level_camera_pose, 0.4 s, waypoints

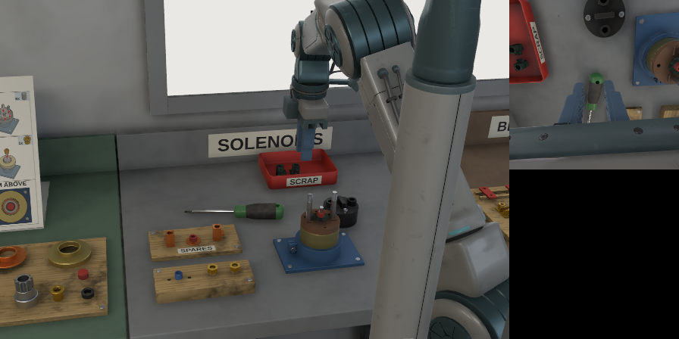R 111 574 1170, -2 100 5, 20 6 -98, 24. Base. Camera 730, 1 47 88, 100 -3 0
R528643543498600505520506402024 B500500500

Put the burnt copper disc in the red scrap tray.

R535645511500600500520500402024
